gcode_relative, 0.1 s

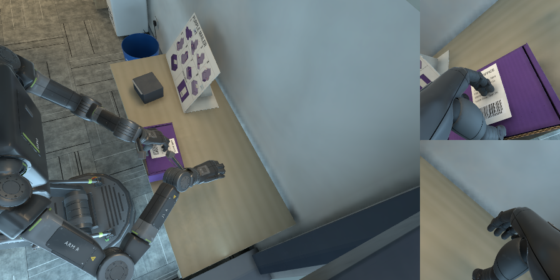R 591 -226 907, 28 5 -96, 95 14 28, 67, tips 15 6 124, 21 88 125, 4 87 125, -13 88 122, -28 90 109. L 424 -45 871, -6 -1 -100, -99 -10 6, 59, tips 15 -11 125, 23 -84 126, 6 -86 125, -10 -41 66, -22 -39 59. Base. Camera 316 -550 1862, 30 42 -86, 92 -37 14

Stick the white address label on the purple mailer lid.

T1 G91 G1 X0.3 Y0.0 Z-0.2 A0.0 B0.0 C0.0 S66.6
T2 G91 G1 X0.2 Y0.1 Z0.5 A0.1 B-0.2 C0.0 S69.6
